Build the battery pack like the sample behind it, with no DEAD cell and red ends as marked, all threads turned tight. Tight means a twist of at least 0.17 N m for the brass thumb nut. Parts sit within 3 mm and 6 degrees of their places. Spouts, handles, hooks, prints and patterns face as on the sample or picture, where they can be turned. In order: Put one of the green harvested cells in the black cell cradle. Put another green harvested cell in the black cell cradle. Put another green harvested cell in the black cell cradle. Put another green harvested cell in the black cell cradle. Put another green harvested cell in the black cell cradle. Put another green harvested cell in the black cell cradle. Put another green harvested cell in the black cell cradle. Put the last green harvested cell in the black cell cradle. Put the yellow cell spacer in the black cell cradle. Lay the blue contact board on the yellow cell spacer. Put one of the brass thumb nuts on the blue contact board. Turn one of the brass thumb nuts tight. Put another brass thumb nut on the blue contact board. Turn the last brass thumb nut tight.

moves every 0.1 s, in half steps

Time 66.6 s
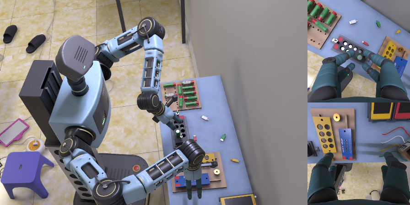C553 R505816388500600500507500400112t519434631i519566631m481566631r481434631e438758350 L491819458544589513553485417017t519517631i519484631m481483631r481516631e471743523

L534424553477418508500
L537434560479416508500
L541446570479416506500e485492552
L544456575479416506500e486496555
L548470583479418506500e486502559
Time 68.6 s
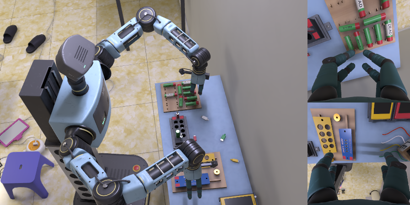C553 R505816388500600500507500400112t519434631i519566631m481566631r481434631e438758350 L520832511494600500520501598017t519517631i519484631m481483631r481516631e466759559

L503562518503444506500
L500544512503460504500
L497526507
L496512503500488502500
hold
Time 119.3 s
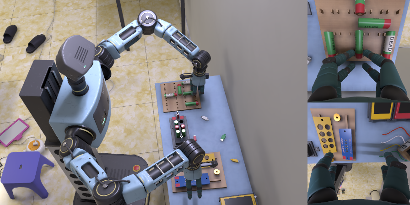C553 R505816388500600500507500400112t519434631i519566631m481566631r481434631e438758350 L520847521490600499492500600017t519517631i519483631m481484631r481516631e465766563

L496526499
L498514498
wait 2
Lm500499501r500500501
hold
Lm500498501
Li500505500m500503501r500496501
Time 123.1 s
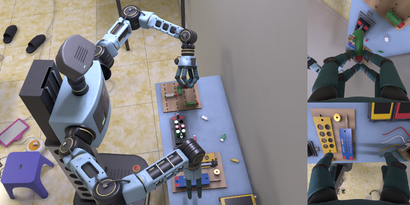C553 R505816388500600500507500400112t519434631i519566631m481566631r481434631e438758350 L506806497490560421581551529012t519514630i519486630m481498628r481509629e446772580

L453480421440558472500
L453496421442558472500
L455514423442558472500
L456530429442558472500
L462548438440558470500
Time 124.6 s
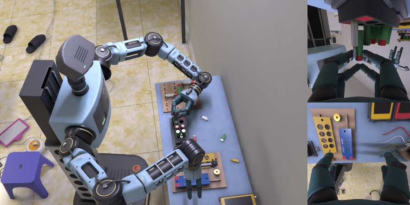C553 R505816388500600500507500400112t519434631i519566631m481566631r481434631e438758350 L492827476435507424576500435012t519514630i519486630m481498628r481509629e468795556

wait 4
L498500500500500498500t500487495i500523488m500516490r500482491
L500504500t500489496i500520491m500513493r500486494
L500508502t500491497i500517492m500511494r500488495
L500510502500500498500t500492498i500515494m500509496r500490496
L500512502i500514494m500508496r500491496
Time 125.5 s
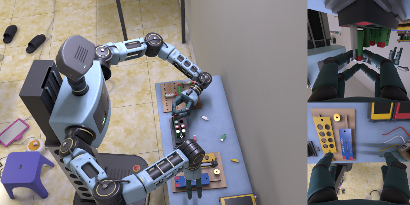C553 R505816388500600500507500400112t519434631i519566631m481566631r481434631e438758350 L493828476436508424576500435013t519515631i519486630m481498629r481509629e468795556

L500514502t500493498i500513495m500507497r500492497
L498514500i500512495m500506497
L498514500502500498500r500493497
L498514500505500495500t499493497i500511495m500506497
L496514499509500492500i500511496
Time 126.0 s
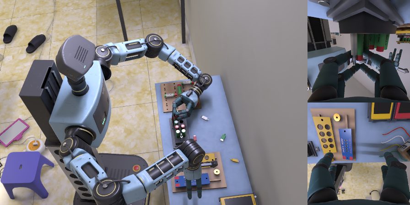C553 R505816388500600500507500400112t519434631i519566631m481566631r481434631e438758350 L493831476436510424576499435013t519515631i519486630m481497629r481509629e468796555

L496512499512500490500t500494498r500494498e504484501
L496512499516500487500
L496512499516500487500i500511496m500505498
L495510497516500487500
L496508499512500490500
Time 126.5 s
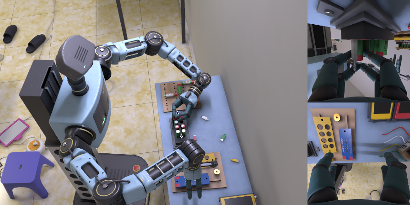C553 R505816388500600500507500400112t519434631i519566631m481566631r481434631e438758350 L493834475437522426576500435013t519516631i519486630m481497629r481509630e468793556

Li500510496
L498502500
hold
hold
Lt500497499i500505498m500503499r500497499
Lt500501500i500501500m500501500r500501500
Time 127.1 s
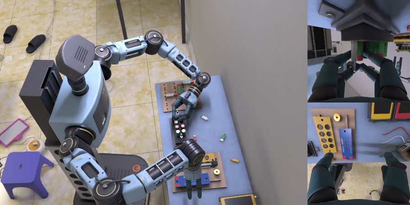C553 R505816388500600500507500400112t519434631i519566631m481566631r481434631e438758350 L492835475437525426576500435014t519516631i519486630m481497630r481510630e468792557

Lt500502500i500498500m500498500r500502500
Lt500503500i500497500m500497500r500503500
Li500498500
Lt500501500r500501500
Lt500498500i500501500m500491501r500503501
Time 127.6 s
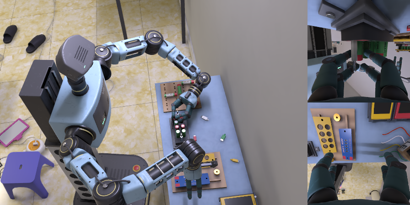C553 R505816388500600500507500400112t519434631i519566631m481566631r481434631e438758350 L493835475437525426576500435019t519519631i519483631m481494630r481513630e468792557

Lm500491501
Lm500491501r500503501
Li500500501
Lr500502500
hold
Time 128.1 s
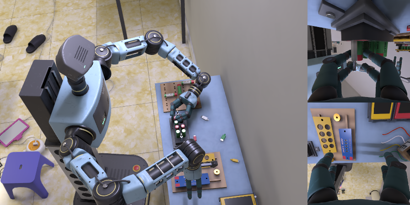C553 R505816388500600500507500400112t519434631i519566631m481566631r481434631e438758350 L493835475437525426576500435017t519517631i519484631m481485631r481515631e468792557

hold
L498494500i500500499
L498484500500498500500
L497464507504494497500
L499446516508488497500
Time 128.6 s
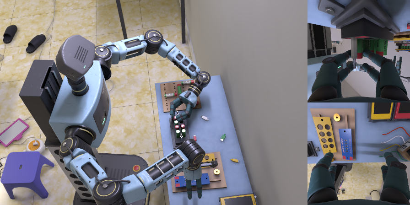C553 R506816388500600500507500400112t519434631i519566631m481566631r481434631e438758350 L493833475438526426577500436017t519517631i519483631m481484631r481516631e468791558

L501430538513478496500
L502422565517468495500
L505432595523460492500
L507450619527454491500
L511478636529450491500
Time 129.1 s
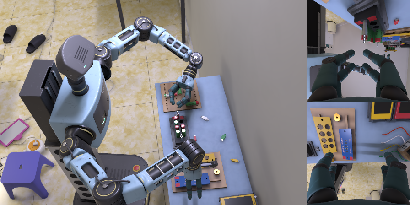C553 R505816388500600500507500400112t519434631i519566631m481566631r481434631e438758350 L494820488456538419589503454017t519517631i519483631m481484631r481516631e455782573

L512502644529448491500
L512526646529448491500
L512542642531448490500
L511556626529452491500
L507562606527456493500
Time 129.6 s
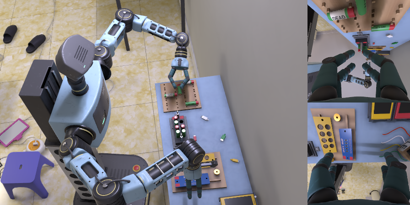C553 R505816388500600500507500400112t519434631i519566631m481566631r481434631e438758350 L497824513485554417599503484017t519517631i519483631m481484631r481516631e433779586

L506556576521466494500
L503546550515476495500
L501528528509486496500
hold
hold
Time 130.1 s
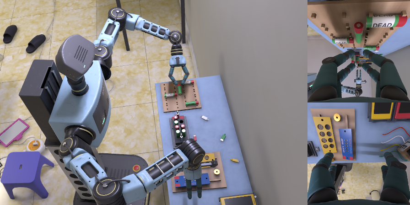C553 R505816388500600500507500400112t519434631i519566631m481566631r481434631e438758351 L499834526503564423600500504017t519517631i519483631m481484631r481516631e425779588

hold
hold
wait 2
L498510498
L495524497
L495540497500498502500
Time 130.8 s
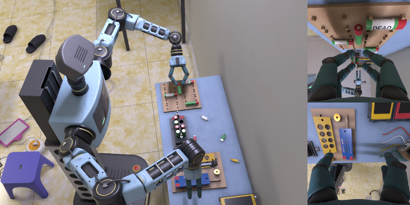C553 R505816388500600500507500400112t519434631i519566631m481566631r481434631e438758351 L499835526504564423600500505017t519517631i519483631m481484631r481516631e425779588

L495552497
L497552496
L498546498
L498534498
L496522499
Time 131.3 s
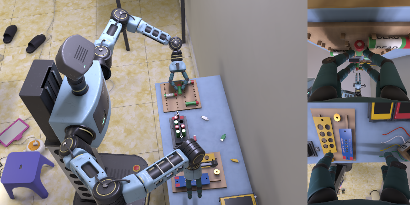C553 R505816388500600500507500400112t519434631i519566631m481566631r481434631e438758351 L499844526504564423600501505017t519516631i519483631m481484631r481516631e428780587

L498512498
Li500499501
Lt500501500
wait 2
Li500498501
Lm500505500r500496500
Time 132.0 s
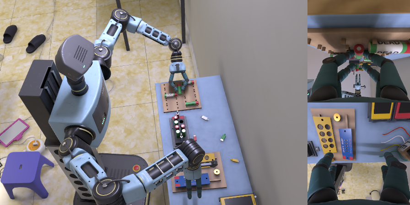C553 R505816388500600500507500400112t519434631i519566631m481566631r481434631e438758351 L499845526504564423600501506015t518516631i519485630m481484631r481516631e428780587

hold
Lr500496500
Lm500505500r500496500
Lm500505500r500496500
Lm500505500r500496500
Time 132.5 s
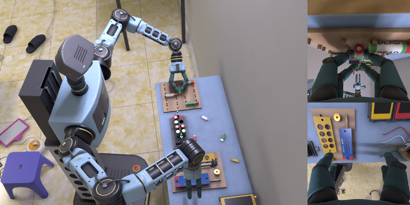C553 R505816388500600500507500400112t519434631i519566631m481566631r481434631e438758351 L499845526504564424600501506015t518516631i519485630m481491631r481511631e428780587

Lm500505500r500496500
Lm500504500r500496500
Lr500496500
Lt500498499i500503499m500505497r500496498
Lt500491497i500514495m500515492r500486493
Lt500484493i500524489m500524485r500476486
L498500498t500482492i500527487m500526483r500474484
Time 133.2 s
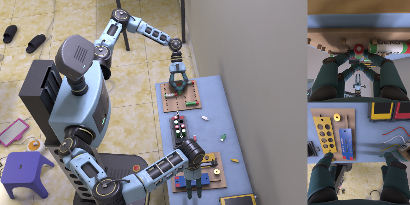C553 R505816388500600500507500400112t519434631i519566631m481566631r481434631e438758351 L499846526504564424600501506013t518515630i519485630m481495630r481507631e428781587

L498494498
L500482498502498500500r500475484
L500466498505496503500
L501446494510490510500i500526486
L502428487516482519500
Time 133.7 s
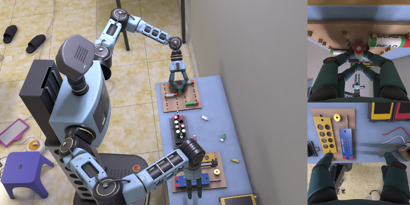C553 R506816388500600500507500400112t519434631i519566631m481566631r481434631e438758351 L499842526504566425600503508012t518514630i519486630m481496630r481506630e427780587

L504414479525472528500
L508406468533464537500
L510404455538458544500
Re502502502 L512408443541454547500e571480479
L512416433543452549500e594470467
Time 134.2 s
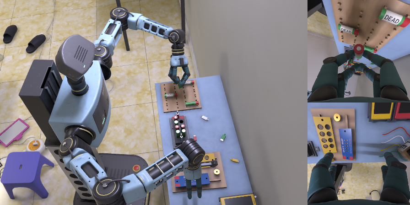C553 R505816388500600500507500400112t519434631i519566631m481566631r481434631e438758351 L500827521502579439594520528012t518514630i519486630m481496630r481506630e431778586

L510424423543452549500
L509436413546450551500
L509448405546450551500
L508464399546450551500
L509478395543450549500
